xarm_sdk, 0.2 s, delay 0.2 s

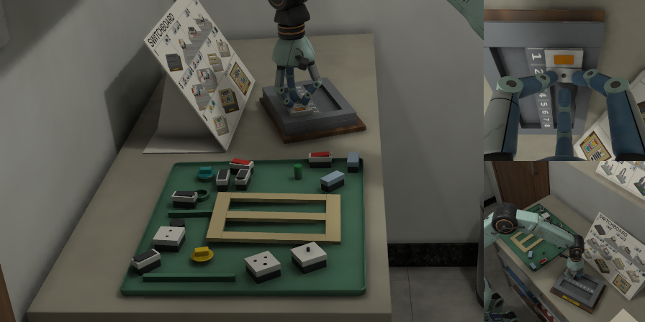R 436 -362 70, 0 0 -100, 98 -21 0, 20, tips 0 -18 145, 16 10 145, -15 9 146. Base. Camera 293 1327 770, 15 -88 -45, -99 -12 -9
arm.set_servo_cartesian([435.7, -362.3, 69.6, -179.8, 0.0, 78.1])
arm.set_gripper_position(121)
arm.move_thumb(0.0, -18.2, 145.2)
arm.move_index(15.6, 10.3, 145.1)
arm.move_middle(-15.1, 8.8, 145.7)
base.move(0.0, 0.0, 0.0)

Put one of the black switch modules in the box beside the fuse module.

arm.set_servo_cartesian([462.3, -300.4, 107.7, -181.7, 1.3, 80.9])
arm.set_gripper_position(312)
arm.move_thumb(0.0, -38.2, 146.6)
arm.move_index(32.5, 18.6, 146.9)
arm.move_middle(-32.9, 18.9, 146.4)
base.move(0.2, -0.1, 0.0)
